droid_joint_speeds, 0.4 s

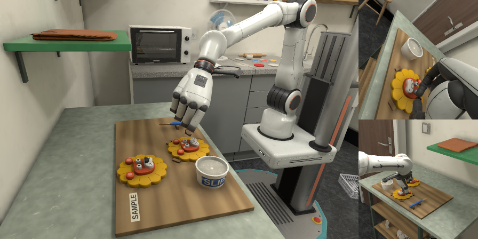R joints -17 0 110 21 44 -88, 577 238 57, 26 -10 -96, 37 93 1, 0, tips 25 51 155, 26 81 157, 9 64 90, -14 60 80, -31 60 72. Torso joints 326. Base. Camera 745 836 391, -20 -88 -43, -98 21 4

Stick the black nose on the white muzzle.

[0.11, 0.20, -0.24, 0.13, 0.62, -1.03, 1.00, 0.000, 0.000, 0.000, 0.000, 0.000, 0.000, 0.000, 0.000, 0.000, 0.000, 0.000, 0.000, 0.000, 0.000, 0.000, 0.000, 0.000, 0.000, 0.000]
